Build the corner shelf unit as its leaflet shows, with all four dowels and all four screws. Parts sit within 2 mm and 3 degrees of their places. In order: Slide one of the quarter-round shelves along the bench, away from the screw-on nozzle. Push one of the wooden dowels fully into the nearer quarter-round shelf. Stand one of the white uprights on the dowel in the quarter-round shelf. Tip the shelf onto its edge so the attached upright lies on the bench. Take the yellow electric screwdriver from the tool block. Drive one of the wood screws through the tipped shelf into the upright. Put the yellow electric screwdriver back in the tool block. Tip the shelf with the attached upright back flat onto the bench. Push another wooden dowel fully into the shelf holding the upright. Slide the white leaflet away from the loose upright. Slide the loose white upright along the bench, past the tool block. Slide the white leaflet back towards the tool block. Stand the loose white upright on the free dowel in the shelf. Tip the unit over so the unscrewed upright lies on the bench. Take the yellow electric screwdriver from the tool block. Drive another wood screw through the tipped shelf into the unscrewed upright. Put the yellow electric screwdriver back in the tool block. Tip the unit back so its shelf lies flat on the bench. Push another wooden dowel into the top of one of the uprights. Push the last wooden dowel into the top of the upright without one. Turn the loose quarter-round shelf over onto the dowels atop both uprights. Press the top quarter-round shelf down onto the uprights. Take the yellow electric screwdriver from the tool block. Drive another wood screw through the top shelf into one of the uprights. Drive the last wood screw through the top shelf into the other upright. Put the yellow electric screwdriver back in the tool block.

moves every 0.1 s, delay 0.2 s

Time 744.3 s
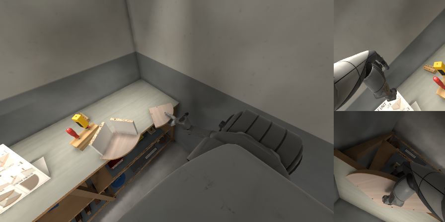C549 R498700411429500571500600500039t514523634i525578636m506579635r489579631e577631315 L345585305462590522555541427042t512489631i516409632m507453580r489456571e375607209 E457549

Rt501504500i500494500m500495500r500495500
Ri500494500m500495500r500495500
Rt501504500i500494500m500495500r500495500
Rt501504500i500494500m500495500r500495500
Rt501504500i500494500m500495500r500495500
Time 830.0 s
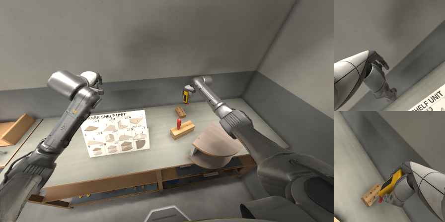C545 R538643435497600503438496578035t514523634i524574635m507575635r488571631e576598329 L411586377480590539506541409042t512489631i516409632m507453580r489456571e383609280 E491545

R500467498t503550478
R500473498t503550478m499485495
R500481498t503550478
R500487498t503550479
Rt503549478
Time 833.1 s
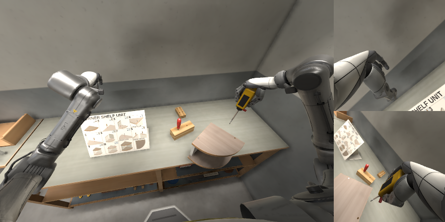C545 R594590356496600504438495578035t514523634i524574635m507575635r488571631e635599278 L411586377480590539506541409042t512489631i516409632m507453580r489456571e382609280 E491545

R512514481t501550478e508499472
R503515493t501550478
R499508499t501550478
R499501500t501550478
Rt501550478
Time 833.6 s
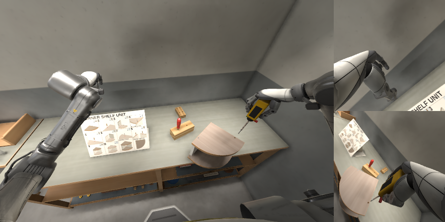C545 R601595345496600503438495578035t514523634i524574635m507575635r488571631e639601261 L411586378480590539506541409042t512489631i516409632m507453580r489456571e382609281 E491545

Rt501550478
Rt501550478
Rt501550478
R498498499t501550478
Rt501550478
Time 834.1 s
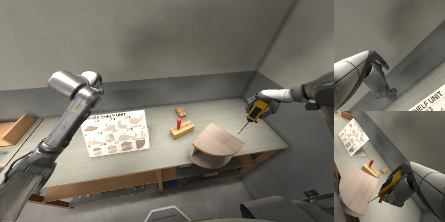C545 R602596345497600503438496578035t514523634i524574635m507575635r488571631e640601261 L411586377480590539506541409042t512489631i516409632m507453580r489456571e382609281 E491545

Rt501550478
R499498498t501550478
Rt501550478
Rt501550478
R498502498t501550478
R498508498t500550478
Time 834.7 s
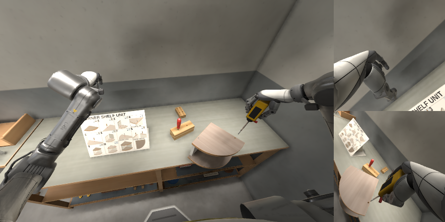C545 R601596345497600503438496578035t514523634i524574635m507575635r488571631e640601260 L411586377480590539506541409042t512489631i516409632m507453580r489456571e383608281 E491545

R498511499t500550478
R498512499t500550478
R499512498t500550478
R499511498t500550478
R498506498t500550478
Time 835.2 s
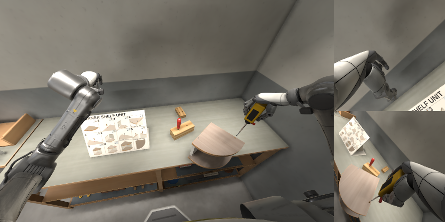C545 R601601345497600503438496578035t514523634i524574635m507575635r488571631e638604258 L411586377480590539506541409042t512489631i516409632m507453580r489456571e383608281 E491545

Rt500549478
Rt500549478
R499498499t500550478
Rt500550478
Rt500550478
R500498499t500549478
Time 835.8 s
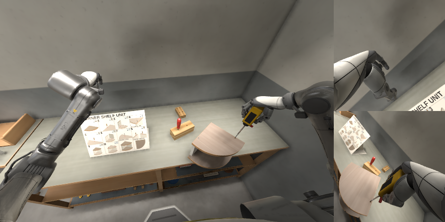C545 R601605345497600503438496578035t514523634i524574635m507575635r488571631e637606257 L411586377480590539506541409042t512489631i516409632m507453580r489456571e383608281 E491545

Rt500549478
Rt500549478
Rt500550478
Rt500549478
R499498498t500549478
Rt500549478
R498498498t500549478
Rt500549478
R498498498t500549478
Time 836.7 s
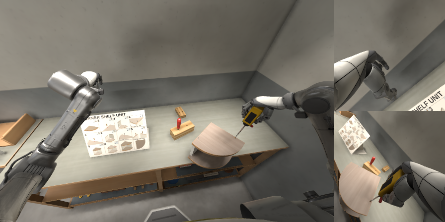C545 R601605346497600503438496578035t514523634i524574635m507575635r488571631e637606257 L411586377480590539506541409042t512489631i516409632m507453580r489456571e383608281 E491545

Rt499549478
Rt499549478
Rt499549478
R499500498t499549478
R499503498t499549478
R499503498t499549478
Rt499549478
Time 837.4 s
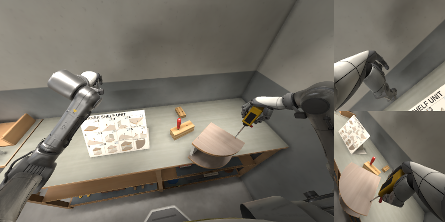C545 R601605345497600503438496578035t514523634i524574635m507575635r488571631e637606257 L411586377480590539506541409042t512489631i516409632m507453580r489456571e383609281 E491545

Rt499549478
Rt499549478
Rt499549478
Rt499549478
R499498499t499549478
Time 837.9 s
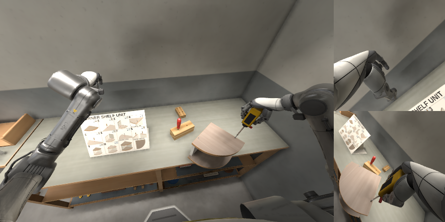C545 R601607345497600503438496578035t514523634i524574635m507575635r488571631e637607256 L411586377480590539506541409042t512489631i516409632m507453580r489456571e383608281 E491545

R499500499t499549478
R499501498t499549478
R499500498t499549478
Rt499549478
Rt499549478m500485494
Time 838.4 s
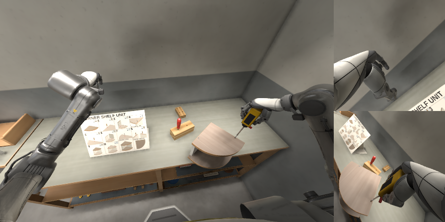C545 R601608345497600503438496578035t514523634i524574635m507575635r488571631e636607256 L411586377480590539506541409042t512489631i516409632m507453580r489456571e383608281 E491545

Rt499549478
R499499498t499549478
R499501498t499549479m499485495
R499504498t499549479
R499504499t499549479
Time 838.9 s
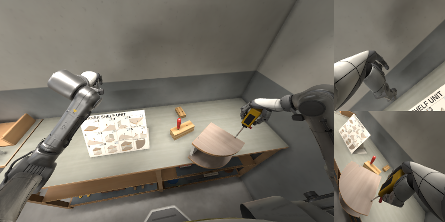C545 R601608345497600503438496578035t514523634i524574635m508575635r488571631e636607255 L411586377480590539506541409042t512489631i516409632m507453580r489456571e383608281 E491545

R499504499t499549478
R499504498t499549478
R499504498t499549478
R499505498t498549478
R499506498t498549478
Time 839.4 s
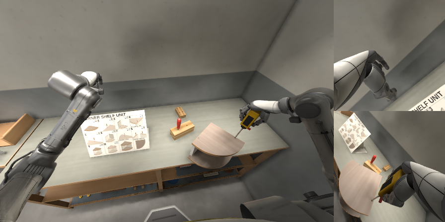C545 R601611346497600503438496578035t514523634i524574635m507575635r488571631e636609254 L411586377480590539506541409042t512489631i516409632m507453580r489456571e383608281 E491545

R500507499t498549479
R500508499t498549478
R500509499t498549479
R501509499499500500500t506550478m499484494
R501510499t506550478
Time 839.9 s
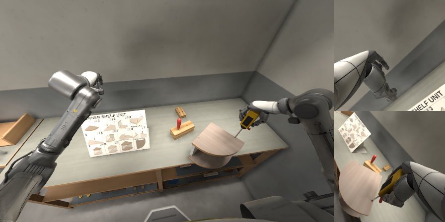C545 R601611346497600504438495578035t514523634i524574635m507575635r488571631e636609255 L411586378480590539506541409042t512489631i516409632m507453580r489456571e383609282 E491545

Rt506550478
Rt506550478
Rt506550478
R501509499t506550478
Rt506550478
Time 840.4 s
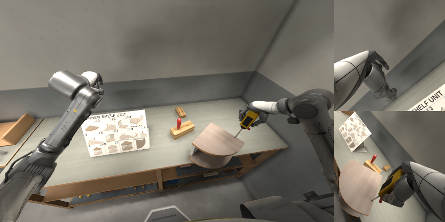C545 R601612346498600503437496578035t514523634i525574635m507575635r488571631e636609255 L411586378480590539506541409042t512489631i516409632m507453580r489456571e383609282 E491545

R501509498t506550478
R501509498t506550478
R501509499t506550478
R501509499t506550478
R501509499t506550478
